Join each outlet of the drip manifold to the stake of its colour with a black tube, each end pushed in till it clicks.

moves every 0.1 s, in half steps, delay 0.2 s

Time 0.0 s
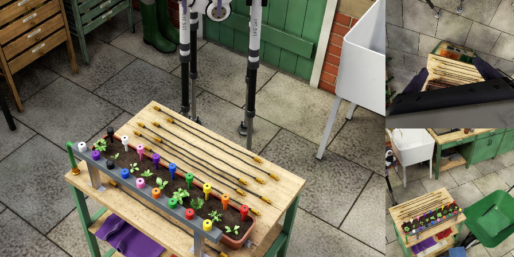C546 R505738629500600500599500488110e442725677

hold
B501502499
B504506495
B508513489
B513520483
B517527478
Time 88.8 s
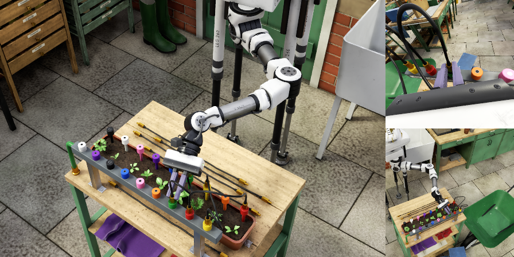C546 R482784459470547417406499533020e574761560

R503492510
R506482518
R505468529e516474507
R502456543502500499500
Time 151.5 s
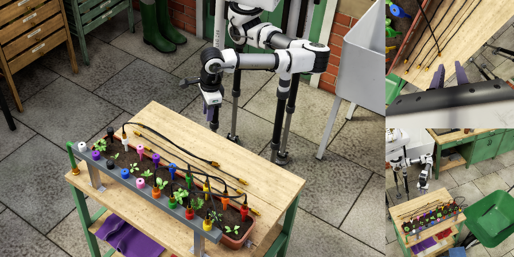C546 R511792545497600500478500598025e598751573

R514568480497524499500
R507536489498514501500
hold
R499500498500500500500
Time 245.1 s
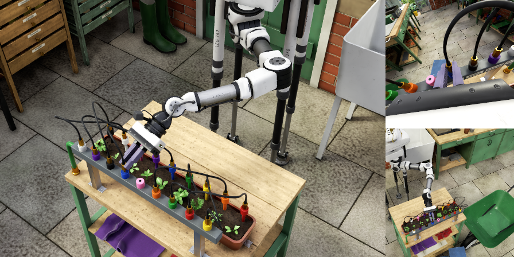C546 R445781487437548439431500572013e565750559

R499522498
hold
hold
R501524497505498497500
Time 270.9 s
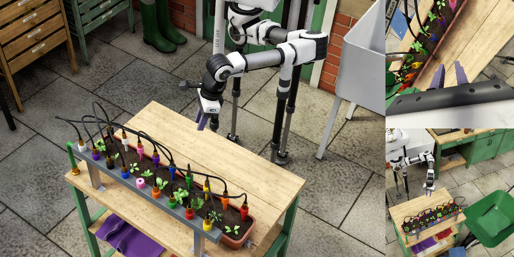C546 R507779524482598497486500599025e592735574

R551594452499536487500
R536610458499536494500
R526604469499532498500
R518584476499526498500
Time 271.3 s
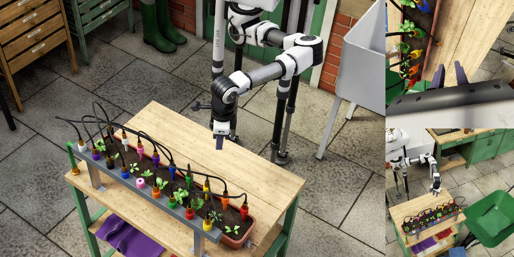C546 R520794513497600501512500599025e591743571

R512554484500516500500
R505526493500508500500
hold
hold
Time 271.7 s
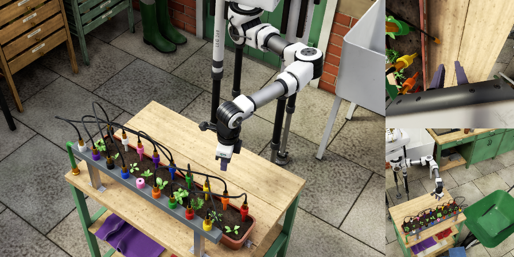C546 R523809509498600501527499596025e592750569

hold
hold
R507494512498498501539
R512488525499494505500
R506482531495482515500
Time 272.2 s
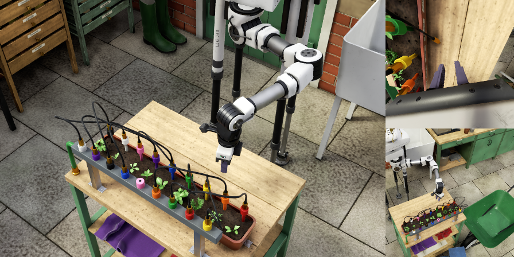C546 R524809509498600501528500596025e593750570

R492484526491470524500
R476486518487462530500
R468488512487460533500
R464486509482458533500
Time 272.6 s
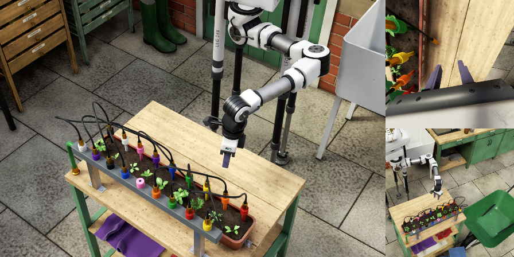C546 R524806514487599495513507599053e602750576

R464488509478458531500
R464488509475460528500
R463490508474462527500
R463490508473462525500
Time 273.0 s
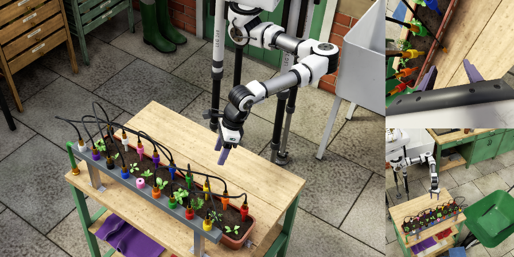C546 R516803516470592475481520596064e610752582

R464490509472462523500
R464490509470464520500
R463494508468466516500
R458510499468466512500
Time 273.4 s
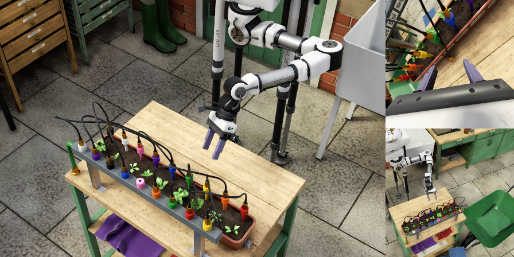C546 R509801518466579449453533582064e612753584

R454528487468468512500
R454544476473474509500
R462548466480482505500
R474542459489490502500
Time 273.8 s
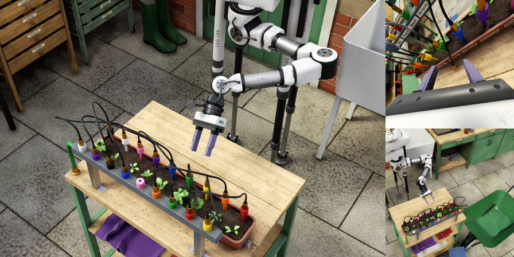C546 R500805517474562426433544560064e603762575

R484534461
R492524466
R493518476500500500500
R496508486
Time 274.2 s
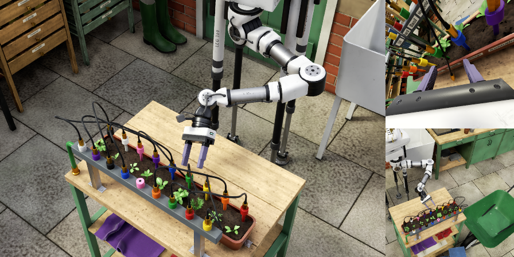C546 R495813509478557421429547553064e597769570

hold
R500500500
hold
hold
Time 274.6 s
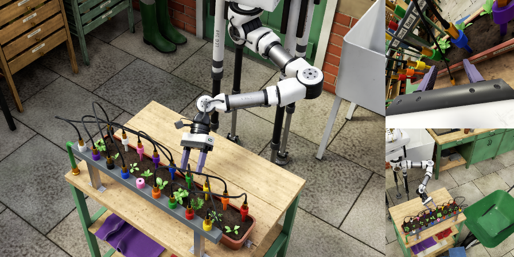C546 R495814507478557420429547553064e596770570

R500500500500500500497
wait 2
R500500500500500500497
hold
R500500500500500500497
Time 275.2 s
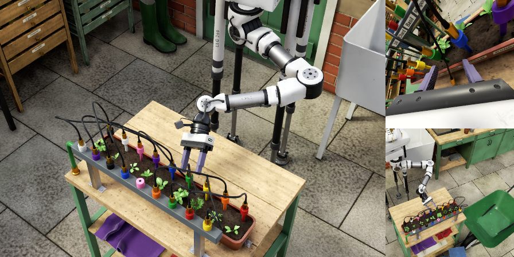C546 R495814507478557420429547553057e596770570

hold
R500500500500500500497
hold
R500500500500500500497
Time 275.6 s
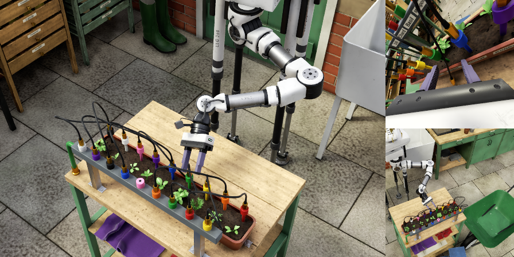C546 R495814507478557420429547553051e596770570

hold
R500500500500500500497
hold
R500500500500500500497
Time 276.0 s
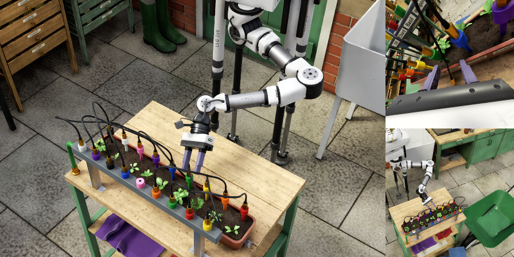C546 R495814507478557420429547553045e596770570

hold
R500500500500500500497
hold
R500500500500500500497
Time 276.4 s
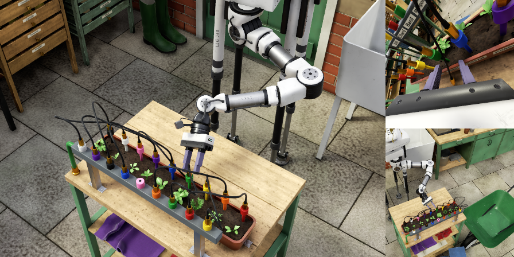C546 R495814507478557420429547553039e596770570

hold
R500500500500500500497
hold
R500500500500500500497
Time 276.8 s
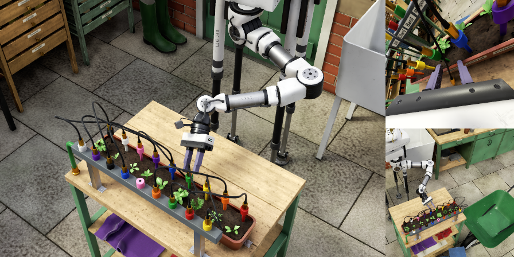C546 R495814507478557420429547553033e596770570

hold
R500500500500500500497
hold
R500500500500500500497
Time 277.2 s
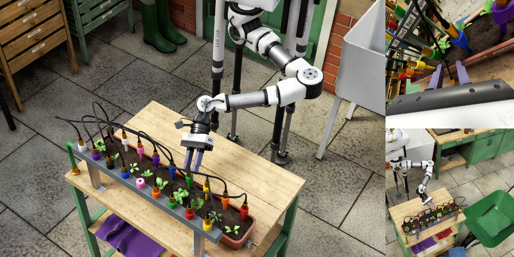C546 R495814507478557420429547553027e596770570

hold
R500500500500500500497
hold
R500500500500500500497
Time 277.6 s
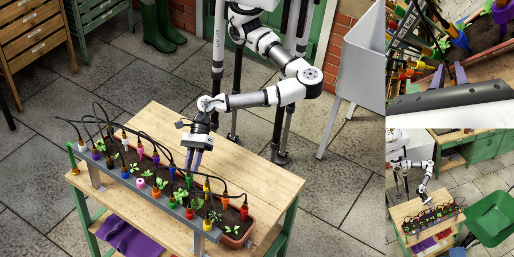C546 R495814507478557420429547553021e596770570

hold
R500500500500500500497
hold
R500500500500500500497
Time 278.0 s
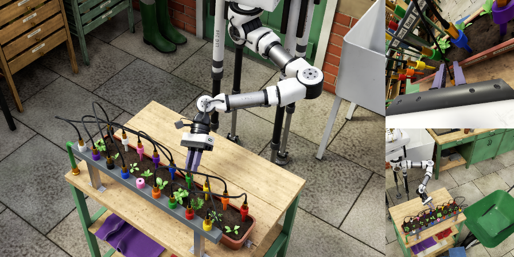C546 R495814507478557420429547553015e596770570

hold
R500500500500500500497
hold
R500500500500500500497
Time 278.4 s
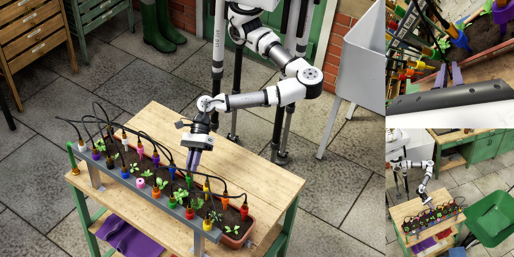C546 R495814507478557420429547553009e596770570

hold
R500500500500500500497
hold
hold
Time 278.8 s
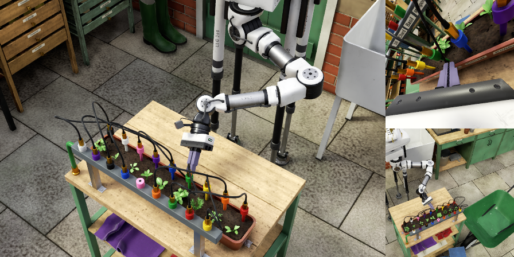C546 R495814507478557420429547553000e596770570

R507500508505496497500
R515498519511492491500
R527496535519486485500
R534496547526484481500
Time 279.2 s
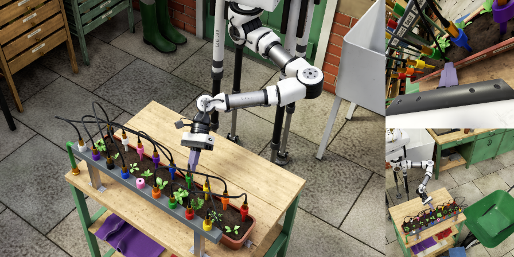C546 R496814508482560422429547553000e595768570

R537498552531482478500
R539496551531480478500
R533496541526482481500
R524498530517488486500
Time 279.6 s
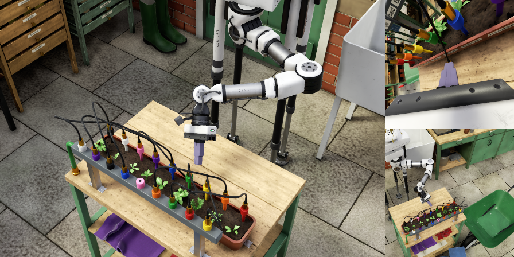C546 R503813518500575434429547553000e593761568

R513500515509494492500
hold
hold
hold
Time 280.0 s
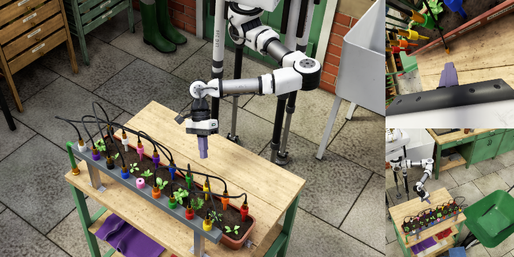C546 R506813523508580440429547553000e591758567

R500500500500500500530
hold
hold
hold
hold
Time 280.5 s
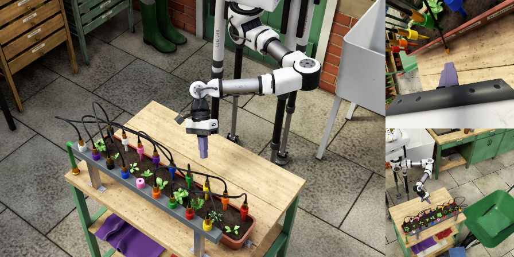C546 R506813522508580440429547553012e591758567

hold
R499494505
R498482513
R499468522
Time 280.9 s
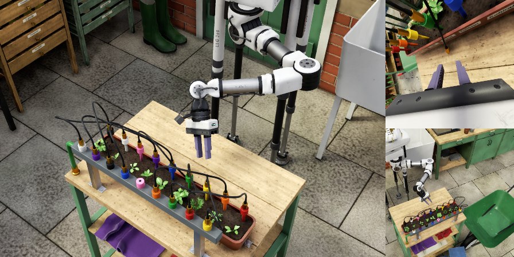C546 R506813523508580440429547553030e591758567

R501458530503504501500
R512454525509514499500
R530460513517526502500
R547468498524538502500
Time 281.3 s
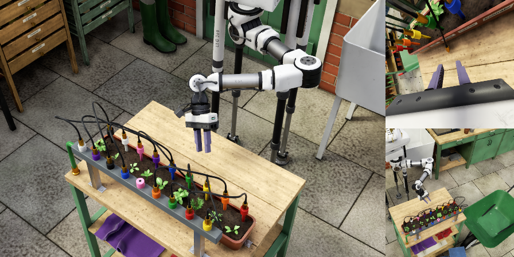C546 R506806527507581441430546555030e594754569

R558474488531546501500
R556478484531550498500
R549484485532550495500
R532500484530550492500
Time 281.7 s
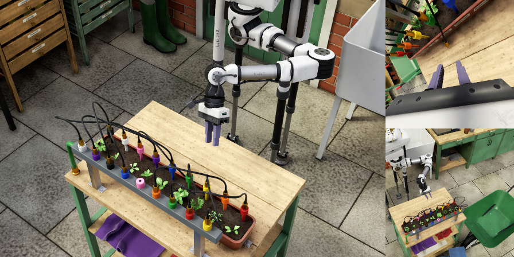C546 R516800527493590457448533579030e608755580

R509522479530550488500
R488542475528552484500
R478552474526554481500
R479548475521550481500
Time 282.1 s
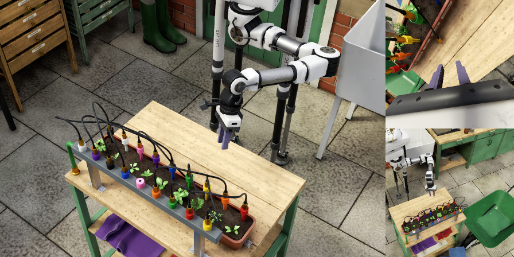C546 R521801523487597481481516597030e605757577

R482538480516540484500
R489524488510526490500
hold
R502504499501502497500
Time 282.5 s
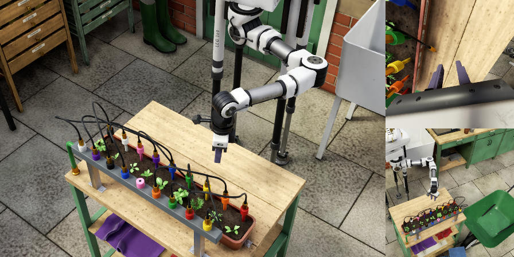C546 R517810519496600499514502599030e594759569

R502500499
R500500500500500500500
hold
hold
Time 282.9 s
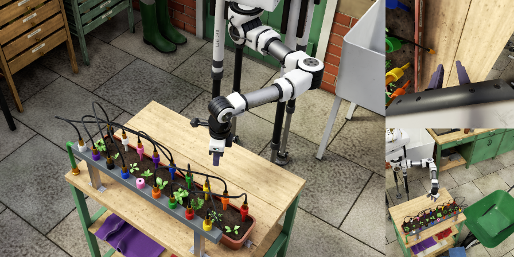C546 R517811518497600500516500599030e593759569

hold
R509494511498498501534
R514486524498494504500
R509480525492482514500
R493480516489472525500
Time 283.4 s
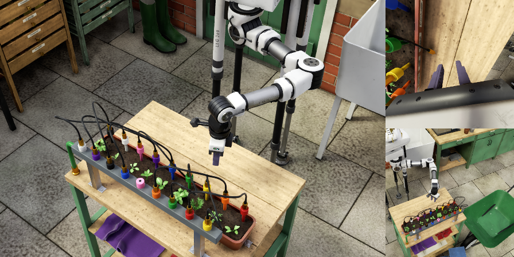C546 R518810520497600499515501599030e596758570

R479482503484464532500e543530531
R470482496479458535500e538534529
R466482494473456534500e534534527
R465480492471458533500e530528524
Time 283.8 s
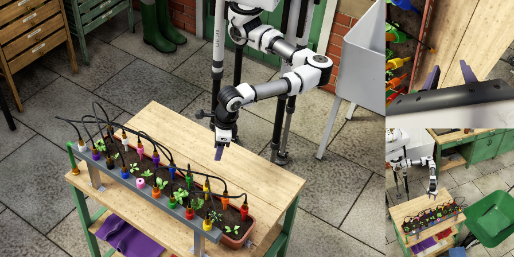C546 R516807522481597488494511599063e605763577

R465480492469460530500
R465486492467462526500
R465482492465464523500
R465488492464464521500
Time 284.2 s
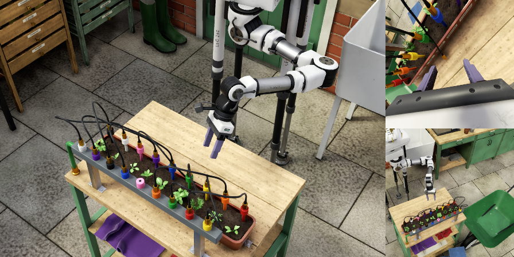C546 R509803521468586460462527588064e609767580

R464506489463466516500
R461526483466470513500
R461542476470474508500
R465548467475480505500
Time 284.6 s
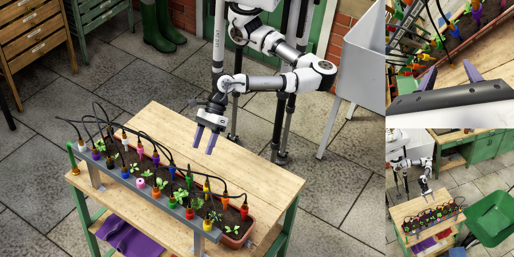C546 R502802519472568433438540567064e605774577

R474544459485488502500
R483536459
R491526464498498501500
R494518473
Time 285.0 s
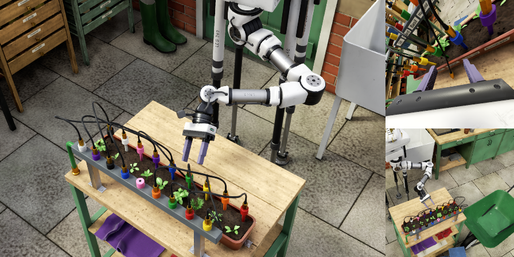C546 R495811512478557421430547553064e597781572

R496508486
hold
R500500500
hold
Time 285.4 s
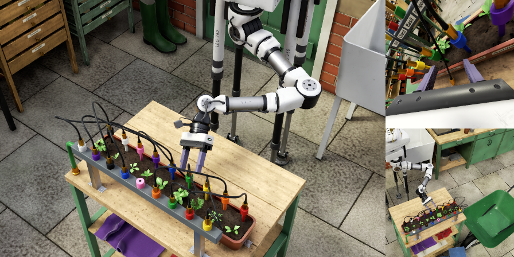C546 R494815507478557421429547553064e595783571

hold
R502500499500500500497
hold
R500500500
hold
R500500500500500500497
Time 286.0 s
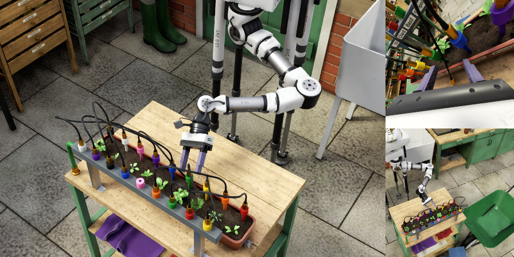C546 R494815507478557420429547553061e596783572

hold
R500500500500500500497
hold
R500500500500500500497
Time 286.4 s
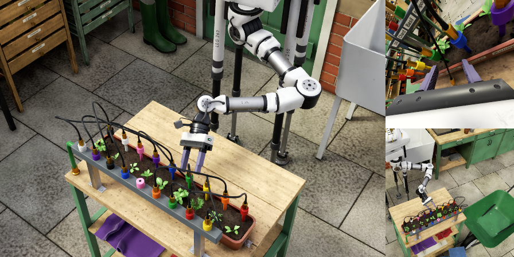C546 R494815507478557420429547553055e596783572

hold
R500500500500500500497
hold
R500500500500500500497
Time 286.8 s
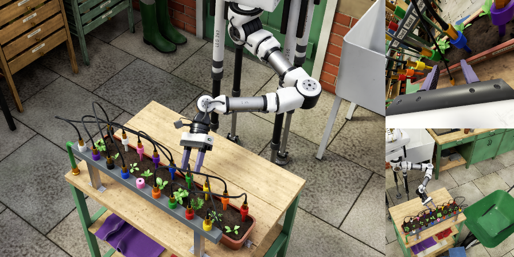C546 R494815507478557420429547553049e596783572

hold
R500500500500500500497
hold
R500500500500500500497
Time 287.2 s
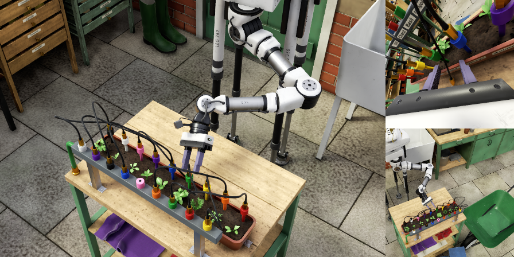C546 R494815507478557420429547553043e596783572

hold
R500500500500500500497
hold
R500500500500500500497
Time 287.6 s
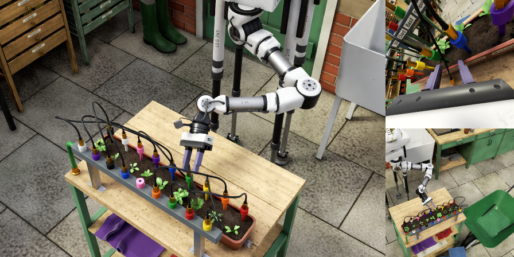C546 R494815507478557420429547553037e596783572

hold
R500500500500500500497
hold
R500500500500500500497
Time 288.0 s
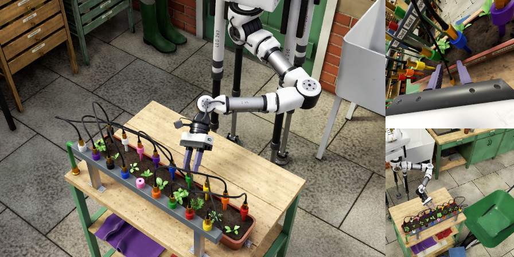C546 R494815507478557420429547553031e596783572

hold
R500500500500500500497
hold
R500500500500500500497
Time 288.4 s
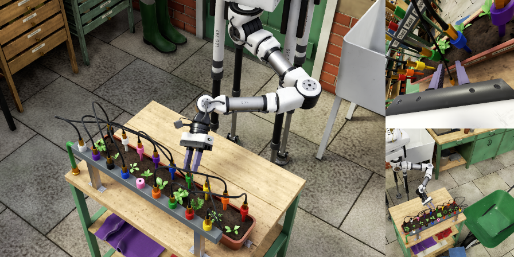C546 R494815507478557420429547553025e596783572

hold
R500500500500500500497
hold
R500500500500500500497
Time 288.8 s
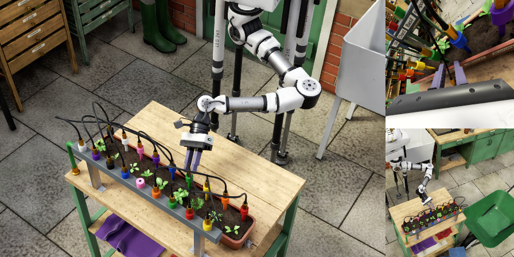C546 R494815507478557420429547553019e596783571

hold
R500500500500500500497
hold
R500500500500500500497
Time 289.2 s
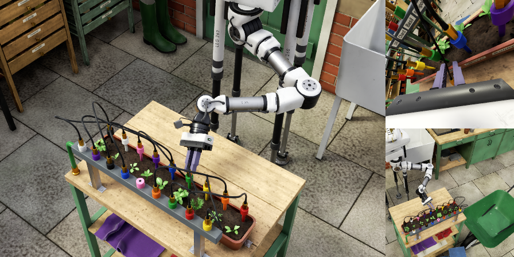C546 R494815507478557420429547553013e596783571

hold
R500500500500500500497
hold
R500500500500500500497
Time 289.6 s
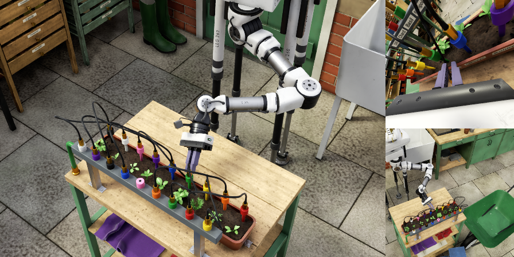C546 R494815507478557420429547553004e596783571

hold
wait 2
R508500509505496497500
R516500521511492491500
R524498534521488484500
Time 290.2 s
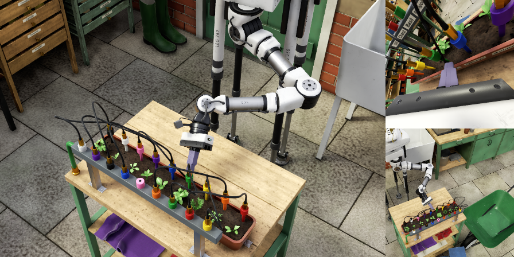C546 R494815507478557421429547553000e595783571

R533496546527484480500
R539496551531480478500
R539494551529480479500
R531496542524484482500
